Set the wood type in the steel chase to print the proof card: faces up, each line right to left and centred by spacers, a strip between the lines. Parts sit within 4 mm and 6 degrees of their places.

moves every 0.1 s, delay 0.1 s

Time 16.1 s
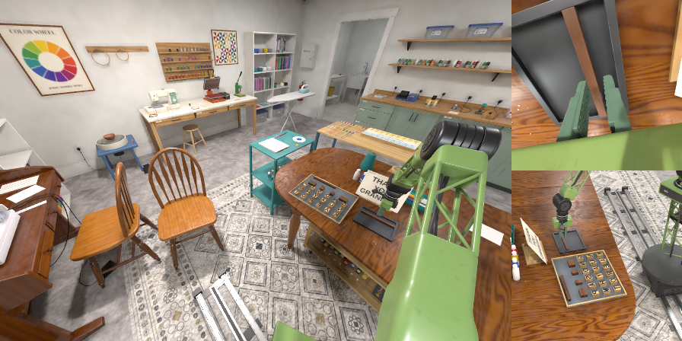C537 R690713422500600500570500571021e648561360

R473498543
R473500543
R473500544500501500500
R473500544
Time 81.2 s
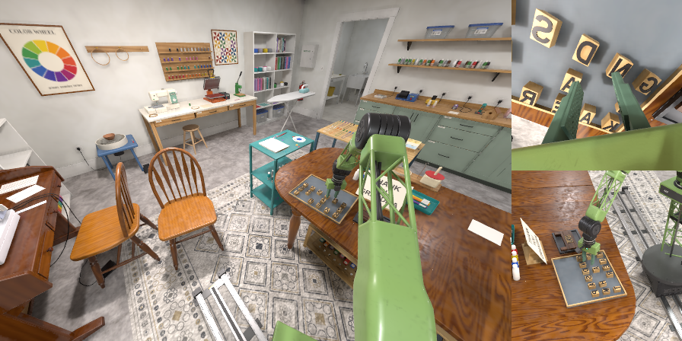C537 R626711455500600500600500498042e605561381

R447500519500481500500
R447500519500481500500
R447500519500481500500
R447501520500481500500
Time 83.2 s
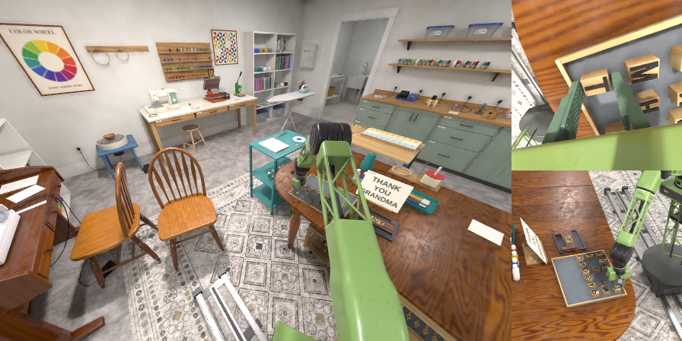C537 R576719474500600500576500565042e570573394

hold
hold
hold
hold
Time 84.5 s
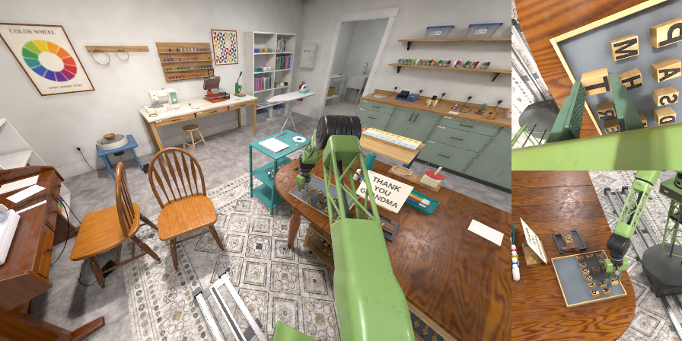C537 R584709470500600500576499565035e573565390

R548494477
R549497477499499500500
R549499477
R549500477
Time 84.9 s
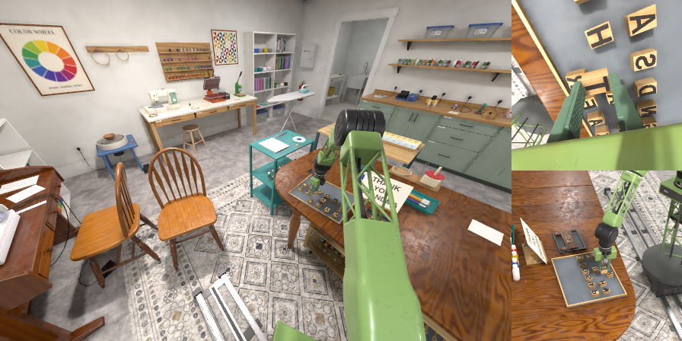C537 R605707461500600500575500566035e587559385

R549500477500499500500
R549500477
R549500477500499500500
R549500477
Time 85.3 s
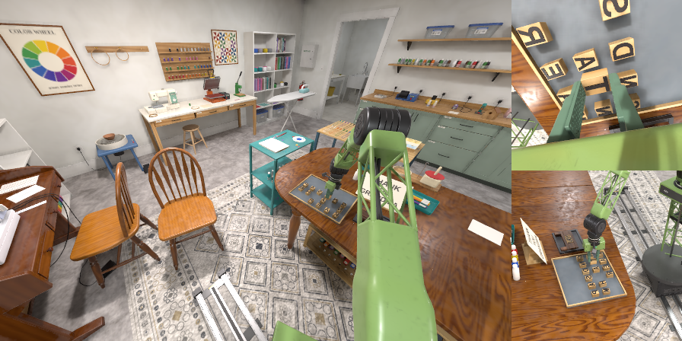C537 R626707451500600500574500567035e601556380

R549500477
R549500477500499500500
R549500477
R549500477499499499500
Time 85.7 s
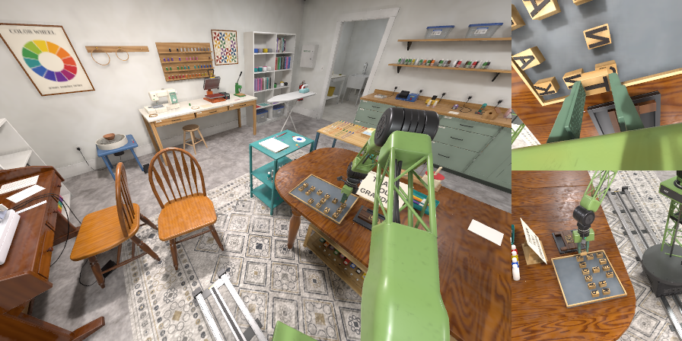C537 R647707441499600500573500568035e616555374

R548500477499499499500
R548500477500499500500
R549500477
R549500477500499500500
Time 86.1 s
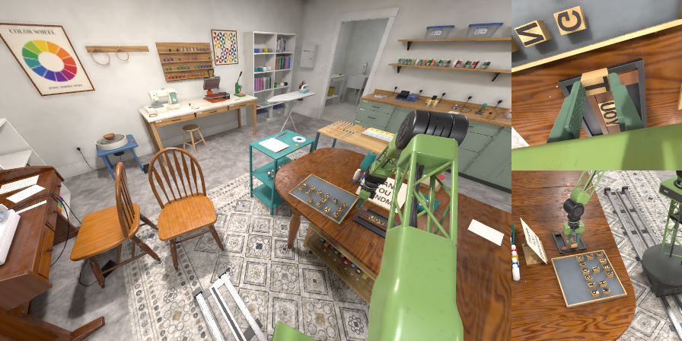C537 R667707431500600500572500569035e629555367

R549500477
R549501477500499499500
R548503477
R544505479
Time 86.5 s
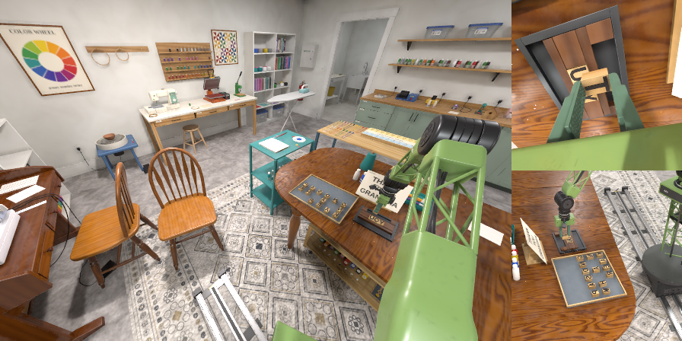C537 R688707421500600500571500570035e643556360

R538507482500499500500
R526510487
R516512492
R507509497
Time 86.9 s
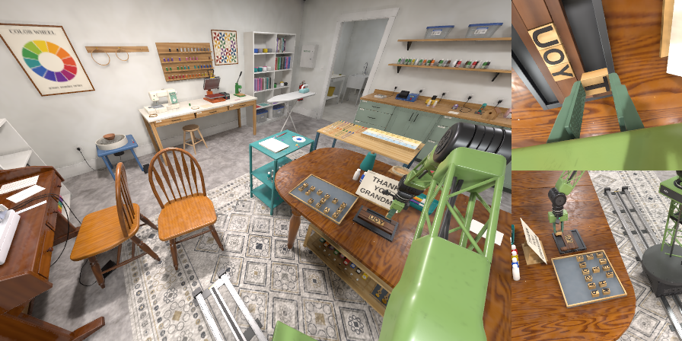C537 R702711414500600500571500571035e654560355

hold
hold
hold
R500506501
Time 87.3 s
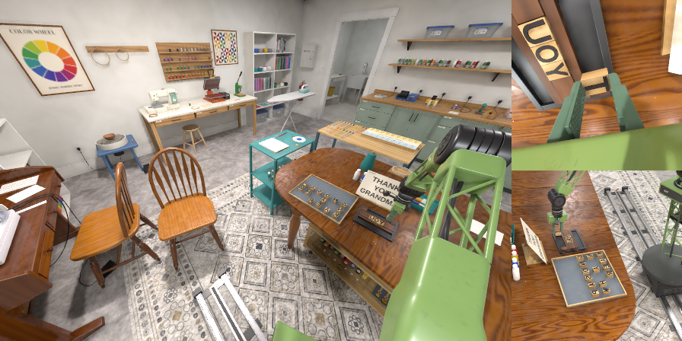C537 R704713413500600500571500571035e655562355

R500511501
R499511499
R498506497
R498505498
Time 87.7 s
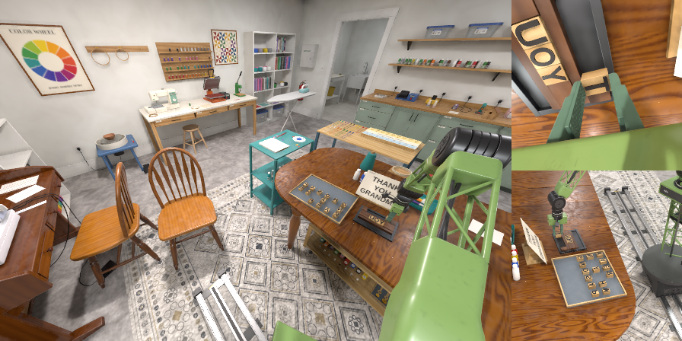C537 R703716413500600500571500571035e656565355

R500508499
R501507498
R502505498500499500510
R501502499500499500505
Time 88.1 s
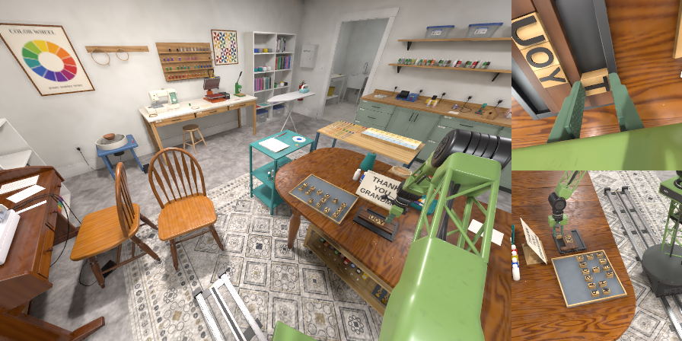C537 R703719412500600500570500571035e656566356

R500501500500500500500
hold
R500499500
R500494500
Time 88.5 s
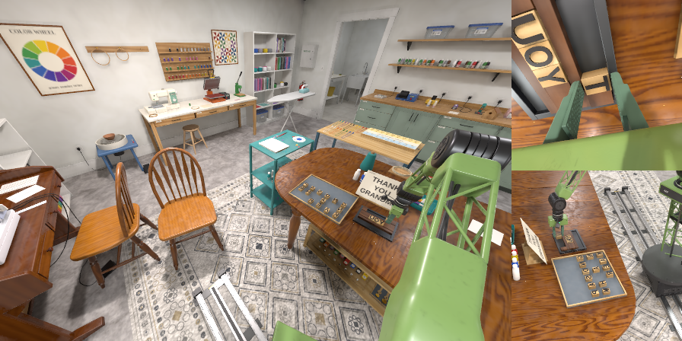C537 R703719412500600500570500571040e657566356

R499488500
R494485503
R487487508500500500503
R474489516
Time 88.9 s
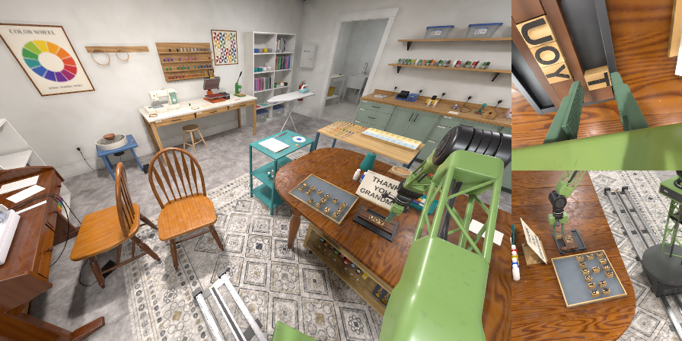C537 R702715413500600500570500571040e655563355

R462491522
R454494526
R452496528500499500500
R451498528
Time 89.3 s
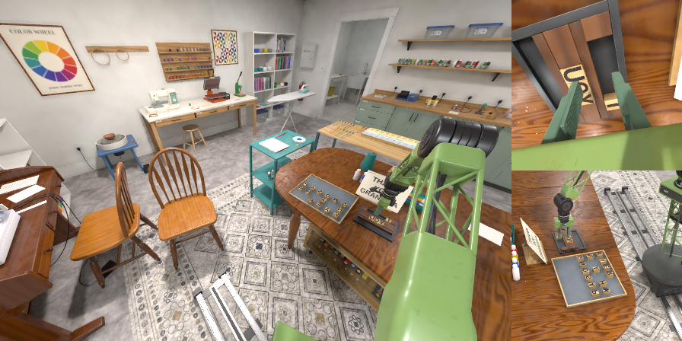C537 R685711423500600500570500571043e645559360

R451499528
R451500528
R451500529
R451500528
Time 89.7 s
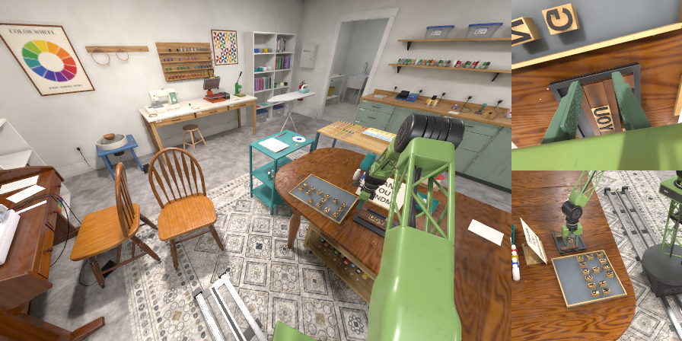C537 R664711435500600500570500572043e631559369

R452500528500499500500
R452500528
R451500529
R451500529
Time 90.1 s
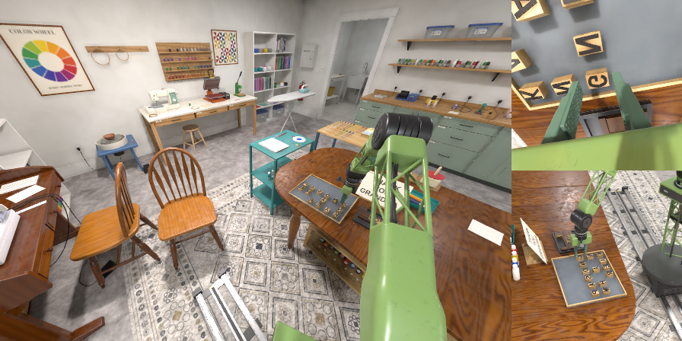C537 R644711447501600500569500572043e617560376

R451501528500499501500
R451501528
R451501528
R451500529
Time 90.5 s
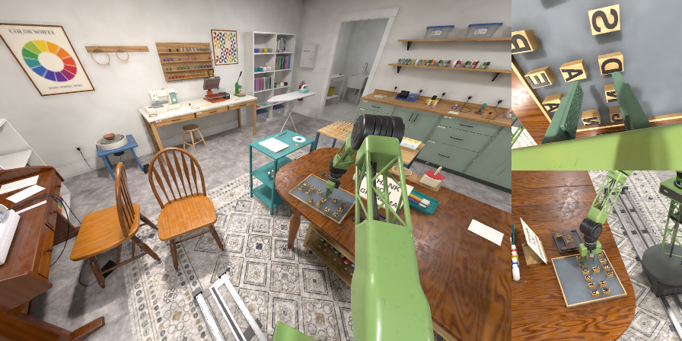C537 R623711459500600500568500573043e602563383

R452501528
R457504525
R463506521
R474508516501499500500
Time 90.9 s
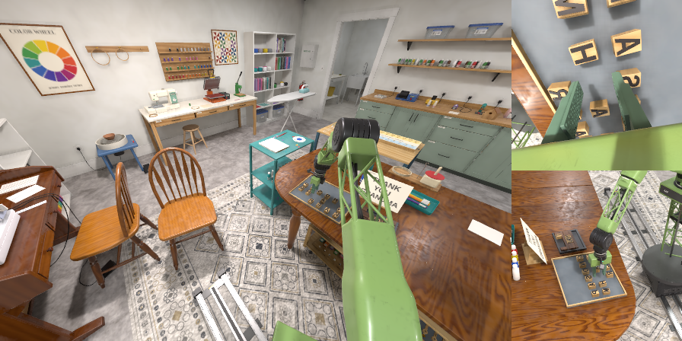C537 R603712471500600499568500573043e589567389

R484507510
R492506504
hold
hold
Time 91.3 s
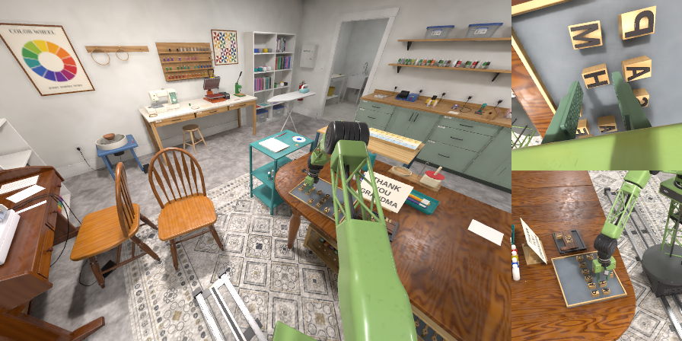C537 R597715474500600500568500574043e583571392

hold
R500506500
R500511500
R500512500
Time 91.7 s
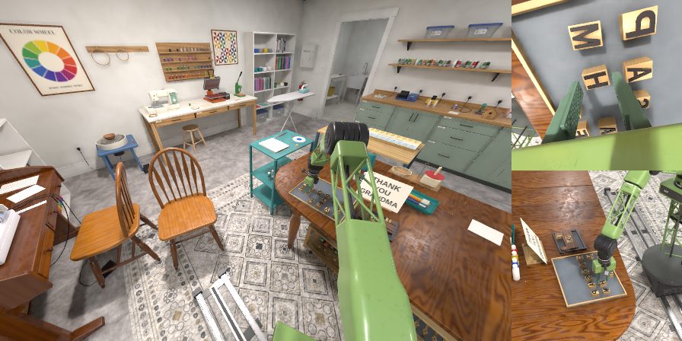C537 R597716474500600500568500574043e583572392

R500507500
R500503500
hold
R500500500500500500479
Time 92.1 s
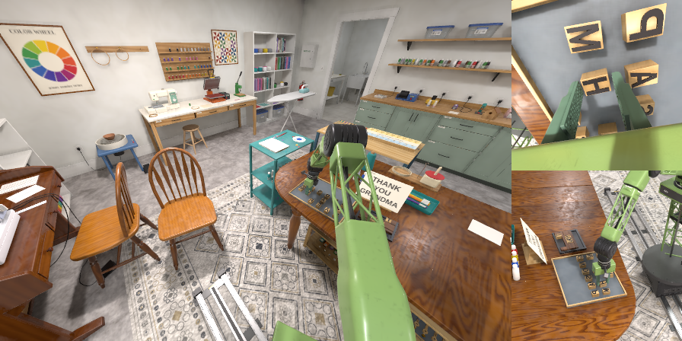C537 R597719474500600500568500574043e583574393

hold
hold
hold
hold
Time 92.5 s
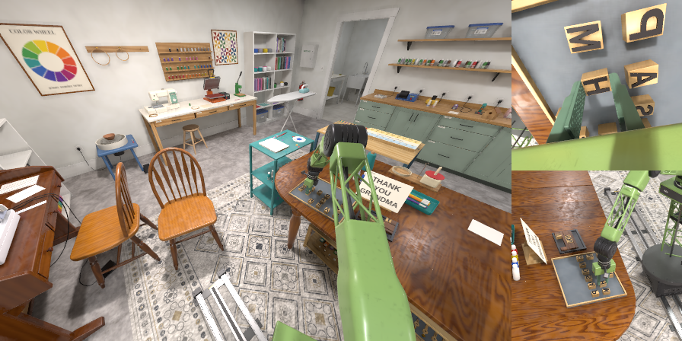C537 R597719474500600500568500574035e584574393

hold
R500499500
R500494500
R501488499
R506482496
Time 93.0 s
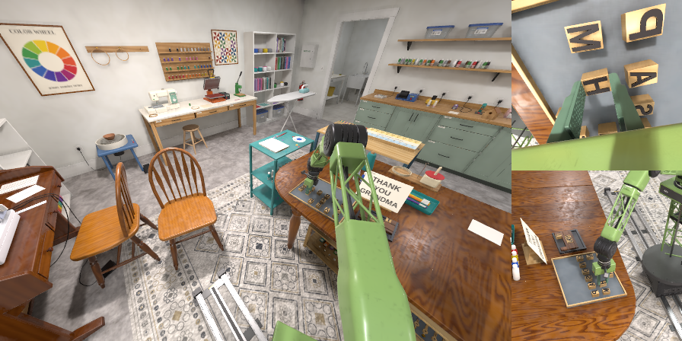C537 R597718474500600500568500574035e583574393

R513479493
R525481486
R536485481499501500500
R544489477
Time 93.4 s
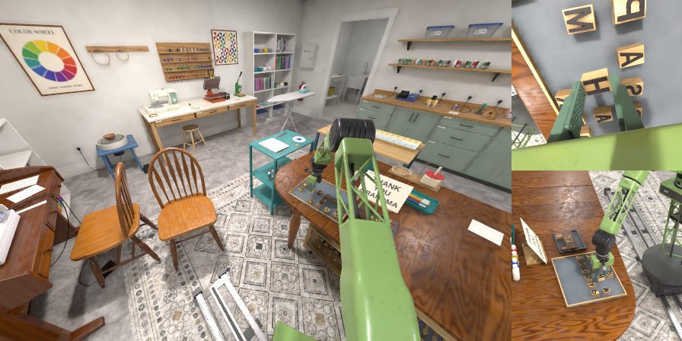C537 R603710471500600501568499574035e587567389

R546494475
R546497474
R546499474
R547500474
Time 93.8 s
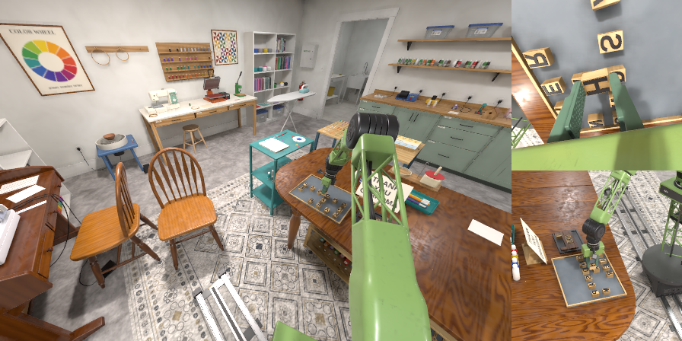C537 R622707461500600500568500573035e600561383

R547500474500501500500
R547500474
R547500475
R547500475
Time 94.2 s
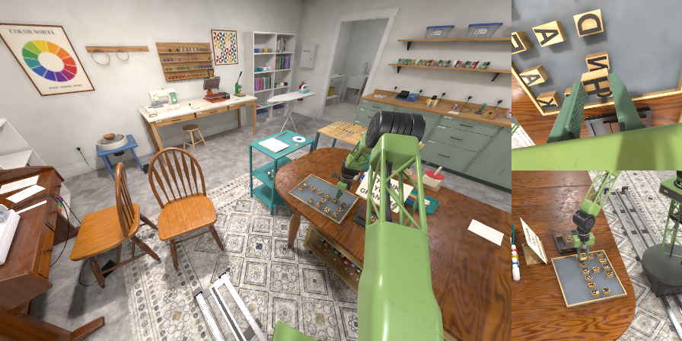C537 R642707449500600500569500572035e613558377

R547499475
R547500474
R547500474500501500500
R546500474
